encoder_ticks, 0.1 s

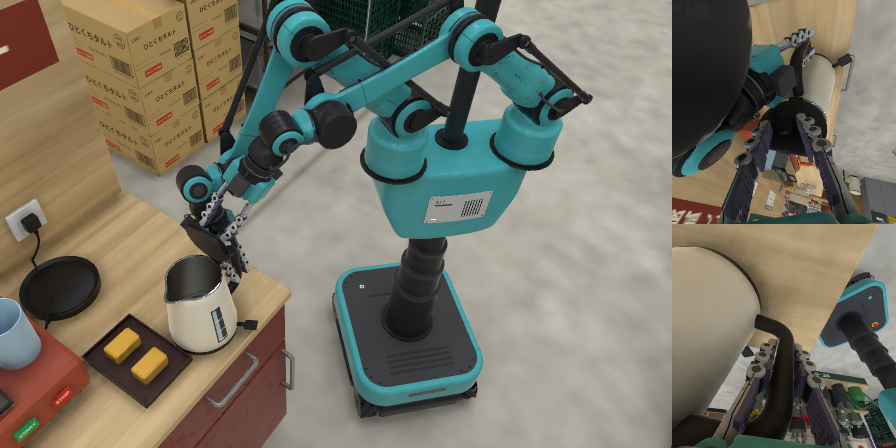R joints 76 49 155 17 102 -119, 212 -599 940, 22 27 -94, -71 70 4, 22. L joints -74 54 108 6 57 32, 242 -632 1137, 6 -54 -84, 66 65 -37, 38. Torso joints 298. Camera 1025 -594 1987, -65 18 -74, 20 98 6
2908,2600,3814,2238,3207,698,22,1209,2658,3277,2120,2702,2408,38,298

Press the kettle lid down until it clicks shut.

2911,2596,3820,2243,3196,691,0,1210,2661,3272,2121,2702,2407,16,298
